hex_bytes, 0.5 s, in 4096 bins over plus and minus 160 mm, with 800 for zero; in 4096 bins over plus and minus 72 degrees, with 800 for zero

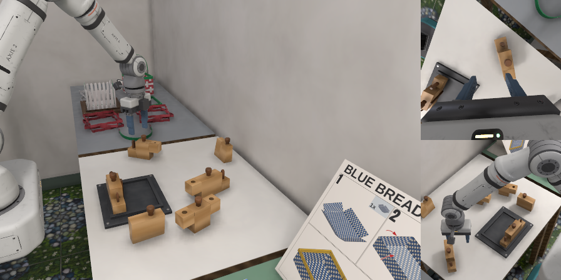R -253 434 1071, 0 100 0, 46 0 89, 63. Camera 579, 1 41 91, 100 -2 0

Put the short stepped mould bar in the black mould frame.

8CCA1F9398057FE70F6DB
